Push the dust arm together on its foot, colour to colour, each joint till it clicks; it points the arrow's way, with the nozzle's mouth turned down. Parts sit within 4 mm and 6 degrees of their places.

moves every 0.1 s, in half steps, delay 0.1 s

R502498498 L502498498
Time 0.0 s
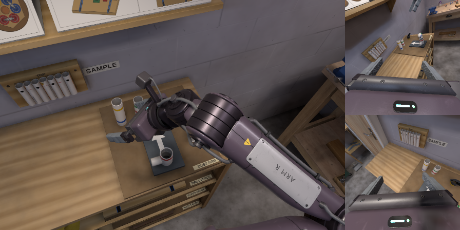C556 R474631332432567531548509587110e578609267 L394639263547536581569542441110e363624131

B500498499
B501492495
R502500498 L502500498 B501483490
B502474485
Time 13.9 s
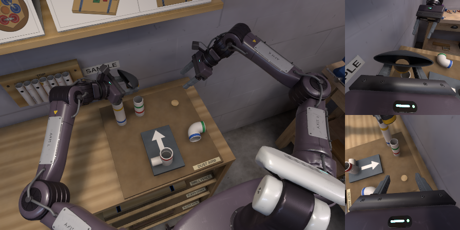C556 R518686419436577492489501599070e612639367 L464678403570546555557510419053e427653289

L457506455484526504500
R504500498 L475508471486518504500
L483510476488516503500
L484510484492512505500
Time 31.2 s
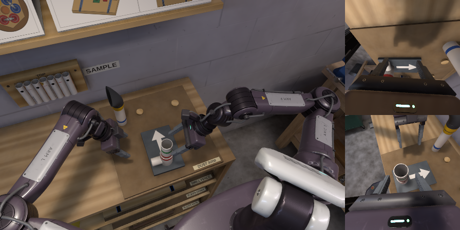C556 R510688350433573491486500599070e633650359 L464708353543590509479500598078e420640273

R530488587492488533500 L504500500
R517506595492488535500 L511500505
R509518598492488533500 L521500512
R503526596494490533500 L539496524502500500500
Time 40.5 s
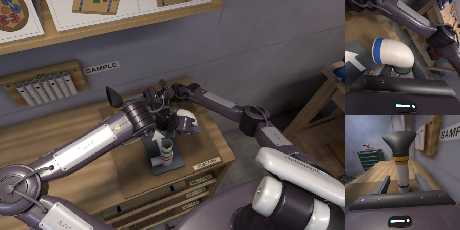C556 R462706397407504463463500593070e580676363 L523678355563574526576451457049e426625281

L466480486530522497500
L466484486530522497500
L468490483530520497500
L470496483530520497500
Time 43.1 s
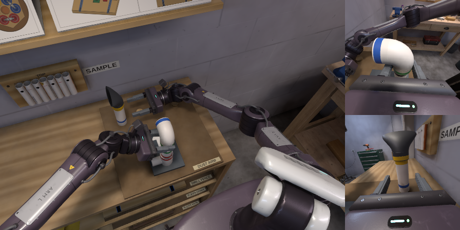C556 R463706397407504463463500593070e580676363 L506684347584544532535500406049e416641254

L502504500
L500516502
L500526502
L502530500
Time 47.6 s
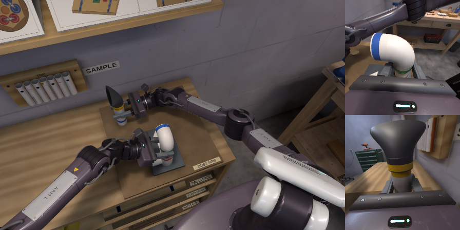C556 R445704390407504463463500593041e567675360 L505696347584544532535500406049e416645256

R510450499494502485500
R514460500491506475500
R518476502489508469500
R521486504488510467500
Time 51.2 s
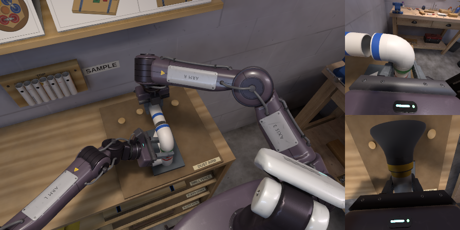C556 R489689382502600496594499534041e555610346 L505696347584544532535500406049e416644257

hold
R506498497
R509500489500502502500
R514502480502502502500
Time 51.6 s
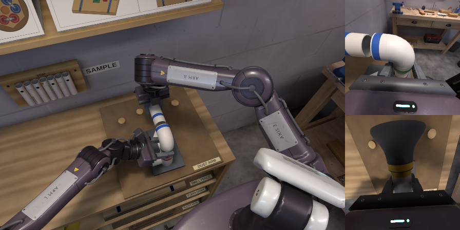C556 R490690381502600496594500533041e556610347 L505696347584544532535500406049e416644257

R515500474
R515498470e518488502
R515498468e518484498
R515500468e516488500 L502496500
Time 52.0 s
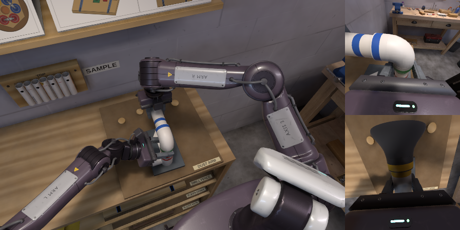C556 R492690375502600497594500533041e562607348 L505696347584544532535500406049e416644256

R513498474498500500500e510494501 L501496506
R510500479 L497494512504498502500
R511502473494498499500 L494494521504496502500
R513502468 L491492527
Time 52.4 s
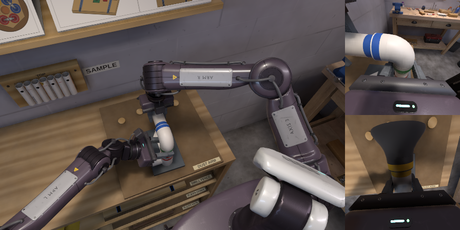C556 R493690373501600497594500533041e565606349 L505696347584544532535501406049e416644257

R512502466494498497500 L489492527
L489492527
L489492527504492502500
hold
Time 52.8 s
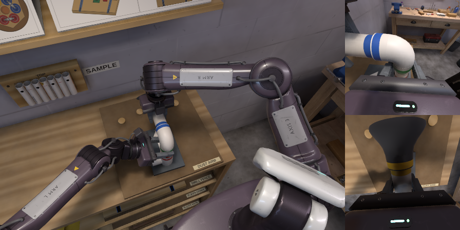C556 R493689372501600495594500533041e565606349 L505696347584544531534500406049e416644257

hold
R508502483500498500500 L494494517504494502500
R505502489 L499496506502496502500
R504500496502498500500 L502496500500498500500
R504500502504500502500 L505498493
L505498493500500500500
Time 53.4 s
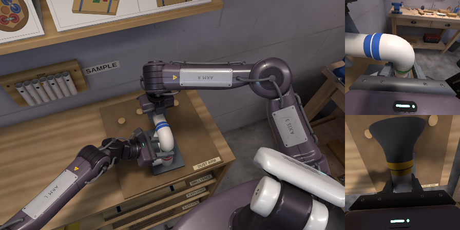C556 R493689372501600496594500533041e564606349 L505696347584544531534500406049e416644257

hold
hold
R504500500502500500529 L504498496500500500529
R504500498 L504498498
L504498500502498500500
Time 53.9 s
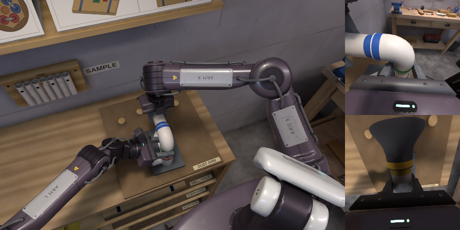C556 R493689372501600496594500533041e564606349 L506696347585544531534500406054e416644257

hold
R504500498 L502500498
L500498498
R502490500 L494496497
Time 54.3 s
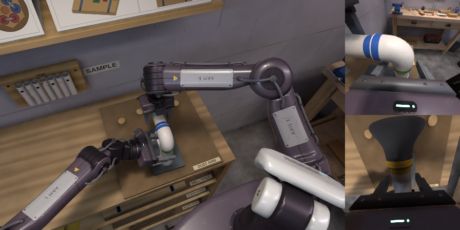C556 R494690372501600497594500533070e564606349 L506696347584544532535501406078e416645256

R502478500 L485490492
R504458500 L468480485
R504440500e491472469 L453472479
R502424500e487462455 L441466474
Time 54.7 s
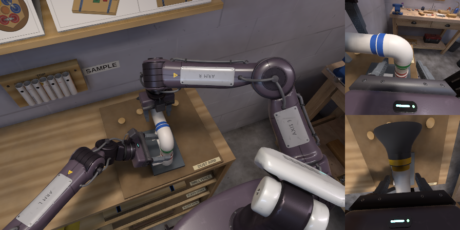C556 R493681372501600497594500533070e564601345 L498692345584544532535501406078e416644249

R502416500e480464450 L435464473
R502420502e479472452 L437466475
R502436502e479476454 L447470480
R504454502e482484464 L464478486
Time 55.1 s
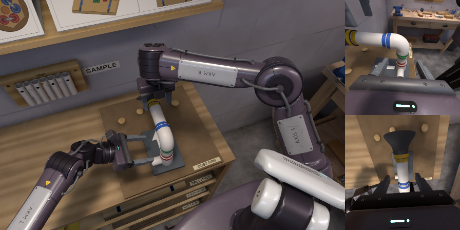C556 R493665372501600497594500533070e561594334 L484685339584543532535501406078e416645238

R504472500e485494477 L481486492
R504488500 L494494497
R504496500
hold
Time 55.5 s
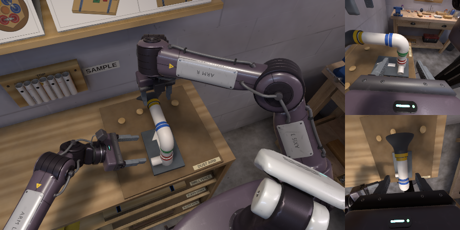C556 R493661373501600497594500533070e560592331 L481684338584543532535501406078e417645236

L504498498
hold
hold
R506500499
R506502499
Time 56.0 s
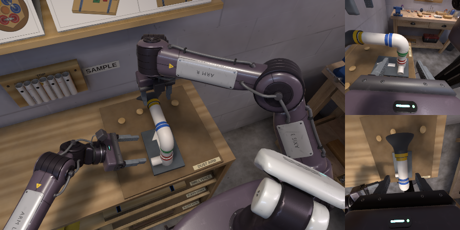C556 R493661373501600497594500533070e560592331 L481684338584544532535501406078e417645236

hold
hold
hold
hold
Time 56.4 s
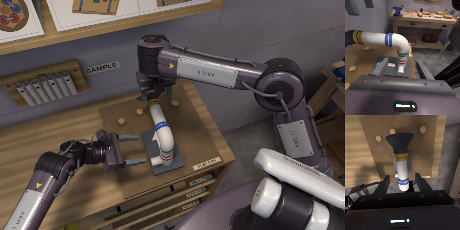C556 R493661373501600497594500533070e561592332 L481684338584544532535501406078e417645236

hold
hold
hold
hold
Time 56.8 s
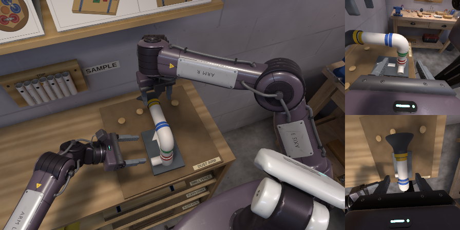C556 R493661373501600497594500533070e561592332 L481684338584544532535501406078e417645236

hold
hold
hold
hold
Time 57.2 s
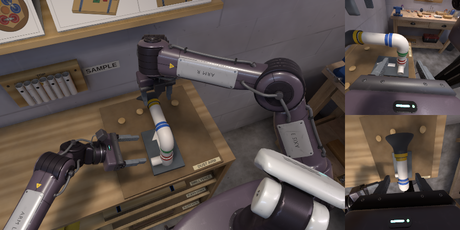C556 R493661373501600497594500533070e561592332 L481684338584544532535501406078e417645236

done
